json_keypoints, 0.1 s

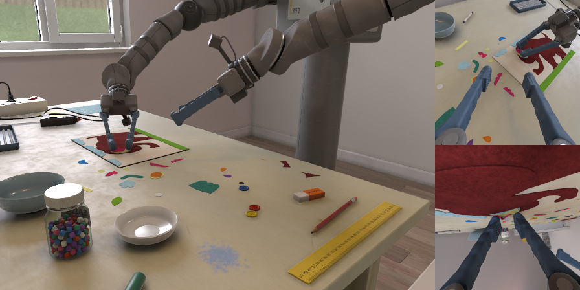R 728 -20 27, 27 78 -57, -95 33 0, 24. L 622 139 128, 62 -53 -57, -65 -76 0, 60. Camera 995 874 314, -51 -80 -31, -85 53 1
{"right": {"points": [695.5, -112.7, 95.9, 748.6, -26.8, 27.5, 707.1, -12.5, 27.4]}, "left": {"points": [547.3, 202.4, 196.1, 596.5, 108.2, 127.6, 648.0, 168.8, 127.4]}}

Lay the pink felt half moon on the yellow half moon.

{"right": {"points": [695.4, -112.6, 109.3, 748.5, -26.7, 40.8, 707.1, -12.4, 40.6]}, "left": {"points": [547.2, 202.3, 196.1, 596.5, 108.2, 127.6, 648.0, 169.0, 127.5]}}
